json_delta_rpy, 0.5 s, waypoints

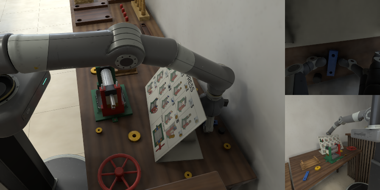R 758 223 4, 1 2 -100, 0 100 2, 34, tips 0 -30 158, 30 124 158, 0 27 160, -30 122 160. Base. Camera 532 -427 845, -6 68 -73, 100 9 0

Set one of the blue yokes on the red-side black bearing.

{"arm": {"position": {"x": -0.3, "y": 0.4, "z": -1.5}, "rotation": {"roll": 0.1, "pitch": 0.1, "yaw": 0.1}, "grip": 0.12, "thumb": {"thumb_x": 0.0, "thumb_y": 6.8, "thumb_z": -0.1}, "index": {"index_x": 0.0, "index_y": 1.4, "index_z": -0.6}, "middle": {"middle_x": 0.0, "middle_y": -7.4, "middle_z": 0.0}, "ring": {"ring_x": 0.0, "ring_y": 3.1, "ring_z": -3.1}}}
